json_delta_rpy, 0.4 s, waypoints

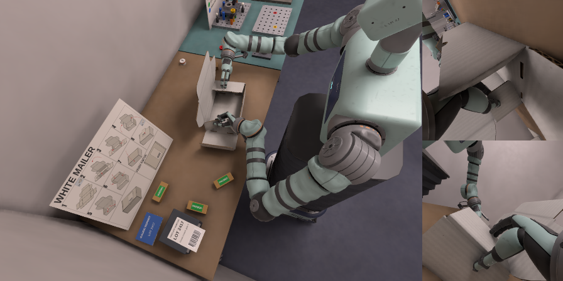R 485 -121 89, -6 60 -80, -8 79 61, 59, tips 12 -1 106, 17 70 105, 4 72 105. L 475 70 53, 88 34 -34, -34 94 5, 0, tips 13 -38 103, 14 -47 105, 5 -38 53. Base. Camera 228 515 896, 25 -38 -89, -93 -34 -12

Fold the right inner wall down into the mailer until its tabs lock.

{"right": {"position": {"x": 0.3, "y": 2.3, "z": -16.5}, "rotation": {"roll": -11.8, "pitch": -1.2, "yaw": 0.1}, "grip": 0.67, "thumb": {"thumb_x": 0.2, "thumb_y": 3.1, "thumb_z": 0.6}, "index": {"index_x": 0.0, "index_y": -2.2, "index_z": 0.0}, "middle": {"middle_x": 0.0, "middle_y": -1.5, "middle_z": 0.0}}, "left": {"position": {"x": 0.3, "y": 0.2, "z": -5.6}, "rotation": {"roll": 0.6, "pitch": -0.7, "yaw": 0.7}, "thumb": {"thumb_x": 5.4, "thumb_y": -35.1, "thumb_z": -24.6}, "index": {"index_x": 9.1, "index_y": 36.7, "index_z": -27.2}, "middle": {"middle_x": 0.0, "middle_y": 0.0, "middle_z": -0.2}}}
